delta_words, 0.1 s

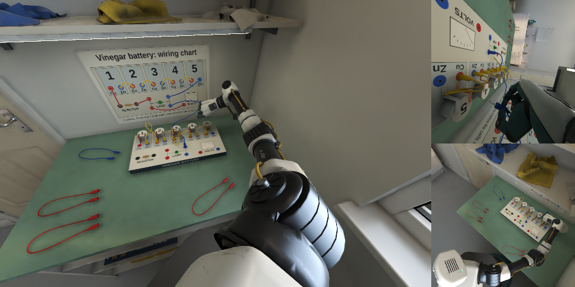R -79 484 710, -55 60 59, -72 1 -69, 1, tips 18 34 107, 19 56 108, 7 45 63, -10 43 56, -22 42 51. Base. Head -50 45. Camera 1483, 1 72 70, 100 -1 0

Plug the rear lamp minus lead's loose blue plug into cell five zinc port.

R right 42 down 24 near 25 tipnear 2 ccw 3 close 1t501511495i502488492m500500500r500500500l500500500 B500500500
